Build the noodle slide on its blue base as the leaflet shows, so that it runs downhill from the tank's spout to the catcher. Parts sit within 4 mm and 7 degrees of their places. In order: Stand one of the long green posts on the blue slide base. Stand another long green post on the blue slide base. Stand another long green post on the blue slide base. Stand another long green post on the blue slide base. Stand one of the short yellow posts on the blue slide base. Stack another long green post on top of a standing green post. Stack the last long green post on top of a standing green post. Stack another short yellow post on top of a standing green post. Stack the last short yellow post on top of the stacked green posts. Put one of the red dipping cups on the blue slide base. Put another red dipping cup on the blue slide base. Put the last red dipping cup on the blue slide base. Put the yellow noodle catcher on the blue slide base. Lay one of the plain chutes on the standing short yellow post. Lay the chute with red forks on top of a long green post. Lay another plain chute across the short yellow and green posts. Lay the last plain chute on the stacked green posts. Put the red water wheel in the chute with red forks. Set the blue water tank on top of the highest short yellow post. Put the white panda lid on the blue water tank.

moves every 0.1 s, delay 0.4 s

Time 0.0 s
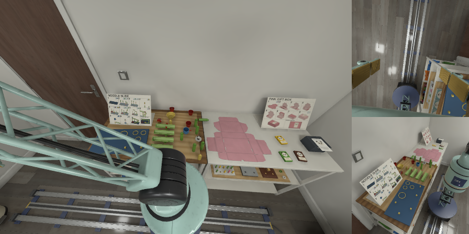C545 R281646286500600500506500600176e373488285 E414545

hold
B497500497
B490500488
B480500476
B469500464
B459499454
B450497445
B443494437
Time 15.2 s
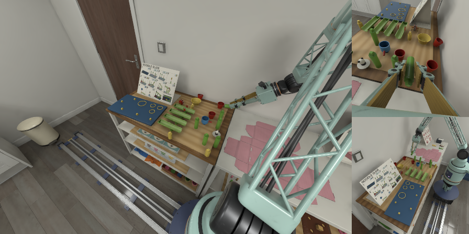C543 R606630424432567530541500591027e616480343 E480543

R446500503496494487500
R447501502497495488500
R448502501497495488500
R449502500497495488500
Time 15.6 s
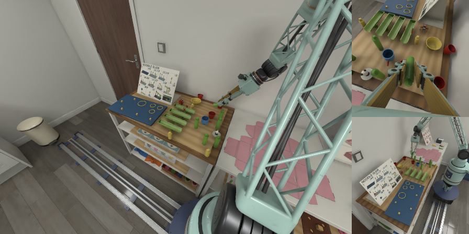C543 R581625426446582518531500595027e592469342 E480543

R449502500497495488500
R450502500497494489500
R450501498498494489500
R450502497498495489500
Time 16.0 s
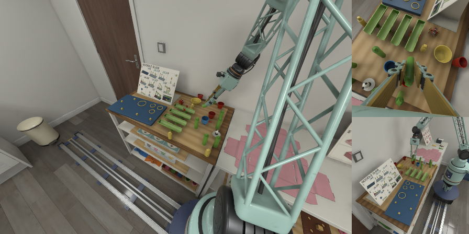C543 R558626427462592510524500597027e571463341 E480543

R450502496499495489500
R450503495499495489500
R450502494499495489500
R450503494499495489500
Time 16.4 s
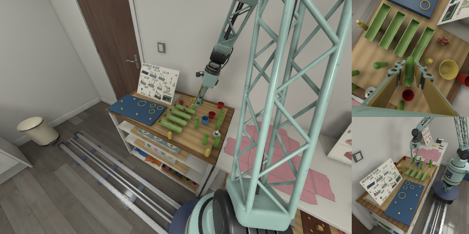C543 R537627426478598503516500599027e553460341 E480543

R451503493499495489500
R450503492499495489500
R449502491499494489500
R448503490499494488500
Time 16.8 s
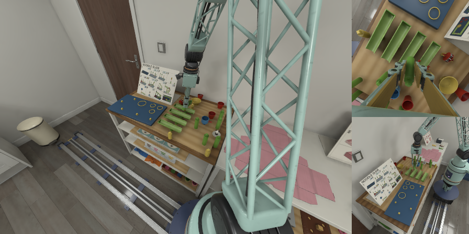C543 R516628424496600501509499600027e535460340 E480543

R447503490500495488500
R446502490500495488500
R446503490500494487500
R448503491501494487500
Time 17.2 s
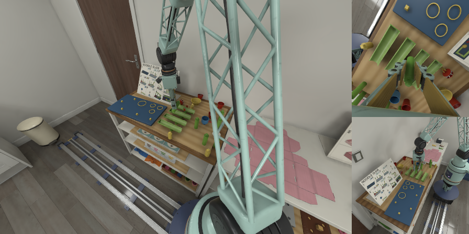C543 R495629420514599500501500600027e516463341 E480543

R452503492501495489500
R458504493501496491500
R466507495501496492500
R476509497501497494500
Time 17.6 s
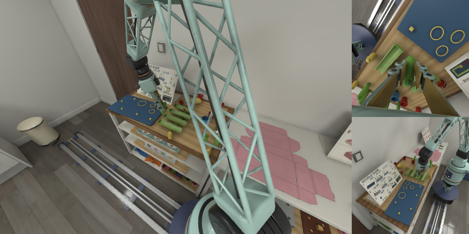C543 R472630416533594502493500600027e495470341 E480543

R487510498500498496500
R495509499500499498500
hold
R500501500
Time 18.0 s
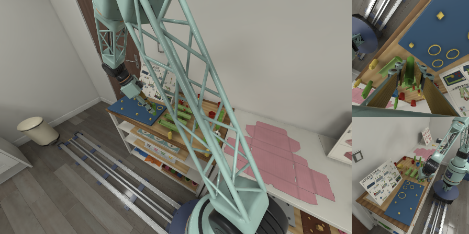C543 R456631414545589506487500599027e476478341 E480543

hold
R500500500500500500500
R498500499
R491500497500500499500
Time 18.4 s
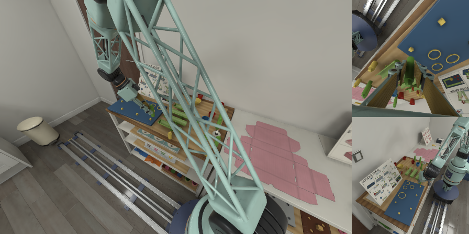C543 R453635413549587507485500599027e470483342 E480543

R486502496500500498500
R486506496500501498500
R489508497
R494508499
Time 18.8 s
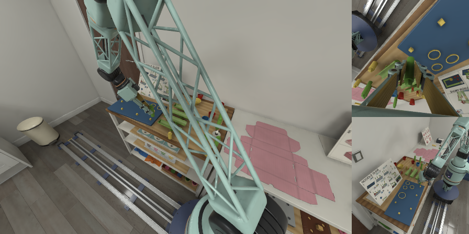C543 R452635413549587507485500599027e470483342 E480543

R498507500
R501507500
R501507500
R500507500
